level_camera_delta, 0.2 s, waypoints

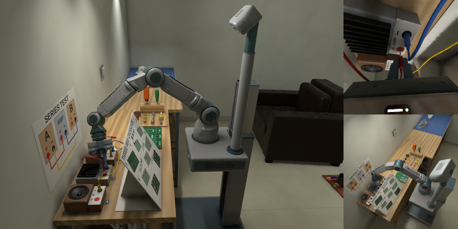R -317 684 901, 21 82 -53, 92 2 39, 11. Base. Camera 779, 0 42 91, 100 -1 0

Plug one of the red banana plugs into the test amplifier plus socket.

R501500500500500500489 B500500500
